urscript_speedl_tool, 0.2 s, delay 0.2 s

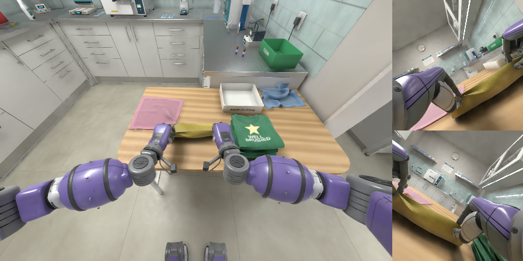R 78 454 348, -9 78 62, -3 -62 78, 0, tips 16 40 122, 16 58 125, 7 45 63, -10 44 55. L -101 454 343, 17 78 61, -5 62 -78, 0, tips 17 -40 122, 17 -58 125, 7 -45 63, -10 -43 56. Base. Head 0 52. Camera 1308, 0 78 62, 100 0 0

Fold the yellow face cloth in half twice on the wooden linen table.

speedl(in_tool([0.000, -0.056, -0.009, -0.15, 0.00, -0.01]), a=5) # right
rq_move(255) # right
set_thumb([0.000, 0.000, 0.000]) # right
set_index([0.000, 0.000, 0.000]) # right
set_middle([0.000, 0.000, 0.000]) # right
set_ring([0.000, 0.000, 0.000]) # right
speedl(in_tool([0.005, 0.056, -0.008, 0.18, 0.03, 0.02]), a=5) # left
rq_move(255) # left
set_thumb([0.000, 0.000, 0.000]) # left
set_index([0.000, 0.000, 0.000]) # left
set_middle([0.000, 0.000, 0.000]) # left
set_ring([0.000, 0.000, 0.000]) # left
set_base([0.000, 0.000, 0.00])
set_head([0.00, 0.00])
